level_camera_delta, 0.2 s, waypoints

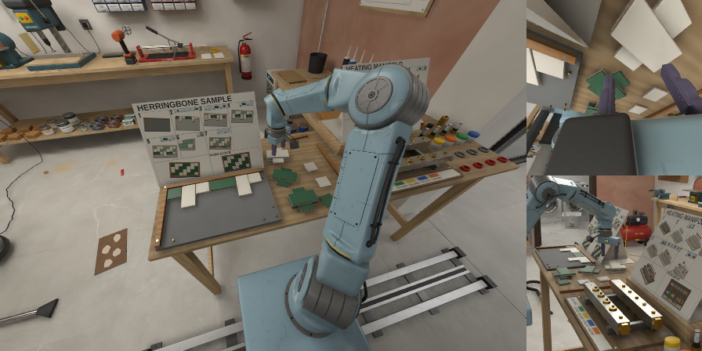R 46 457 553, -1 100 -2, 60 3 80, 59. Base. Head -15 47. Camera 533, 0 73 68, 100 0 0

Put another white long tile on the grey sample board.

R510505510501468499500 B500500500
